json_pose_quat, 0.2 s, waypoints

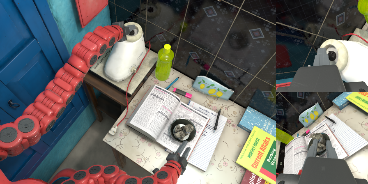R 588 -405 180, 85 -3 -52, -35 -77 -53, 21. L 903 80 307, 83 -1 -56, -49 -52 -70, 0. Camera 255 -371 1250, 36 23 -90, 55 -83 1
{"right": {"position": [0.588, -0.405, 0.180], "rotation": [0.155, -0.818, 0.303, -0.463], "gripper": 0.021}, "left": {"position": [0.903, 0.080, 0.307], "rotation": [0.225, -0.768, 0.436, -0.412], "gripper": 0.000}}

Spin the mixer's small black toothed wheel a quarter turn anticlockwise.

{"right": {"rotation": [0.154, -0.818, 0.304, -0.463]}, "left": {"position": [0.897, 0.078, 0.313], "rotation": [0.225, -0.768, 0.435, -0.412]}}
